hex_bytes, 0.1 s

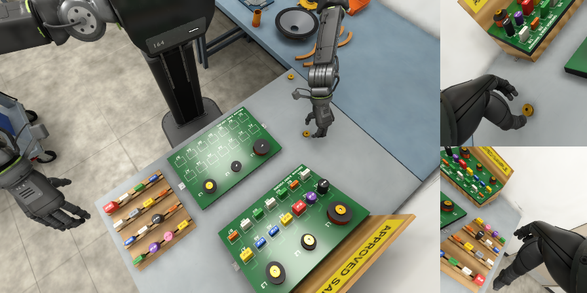R -338 457 46, 0 100 0, 60 0 -80, 81, tips 13 -10 103, 18 89 104, 3 90 105, -11 90 102, -24 88 86. L 326 670 320, 0 100 0, -39 0 92, 39, tips 13 -14 104, 20 -65 105, 5 -65 105, -8 -34 55, -18 -33 50. Base. Camera 702, -2 94 35, 100 2 0

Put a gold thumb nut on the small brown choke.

8008008008008008000008008008008008008008008008008008008008008008007FF7FE81180D7FF7CE841800800800800800800800800800800800800800800800800800800
